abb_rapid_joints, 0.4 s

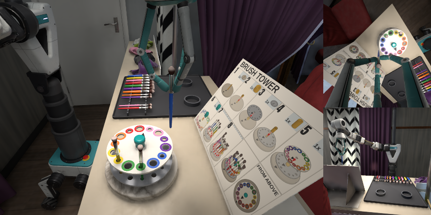R joints 121 50 -103 45 -83 104 57, 642 -477 305, 6 0 -100, -47 88 -3, 5, tips 0 -6 199, 13 8 199, -5 3 199. Torso joints 328. Base. Camera 636 -796 466, -5 83 -56, 100 6 0
MoveAbsJ [120.5,49.7,-103.0,45.4,-83.0,104.5,56.9], vmax, fine, tool0;
g_MoveTo 5.1;
Set_thumb [0.0,-5.5,198.6];
Set_index [13.5,7.9,198.8];
Set_middle [-4.6,3.4,198.9];
Set_torso [328.3];
Set_base [0.0,0.0,0.0];

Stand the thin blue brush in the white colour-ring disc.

MoveAbsJ [116.0,56.9,-102.4,56.8,-82.2,99.2,61.6], vmax, fine, tool0;
g_MoveTo 0.4;
Set_thumb [0.0,-2.5,197.7];
Set_index [10.6,6.3,197.8];
Set_middle [-1.3,1.0,197.6];
